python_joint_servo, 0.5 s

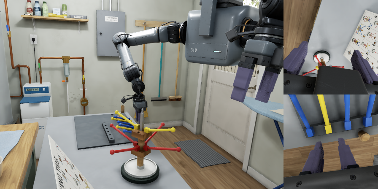R joints 77 58 -123 121 -54 -23 -11, 268 -276 98, -8 3 -100, -37 -93 0, 32. L joints 135 55 -137 94 -72 24 -155, 522 413 434, 12 -10 -99, 98 -15 14, 94. Torso joints 781. Base. Camera 1037 610 550, -64 -73 -24, -76 65 4
right.servo_j([1.341, 1.006, -2.153, 2.118, -0.947, -0.400, -0.200])
right.gripper.move(0.032)
left.servo_j([2.362, 0.966, -2.387, 1.634, -1.251, 0.426, -2.704])
left.gripper.move(0.094)
torso.move(0.781)
base.move(0.000, 0.000, 0.000)

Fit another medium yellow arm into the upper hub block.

right.servo_j([1.333, 0.980, -2.133, 1.994, -0.926, -0.328, -0.276])
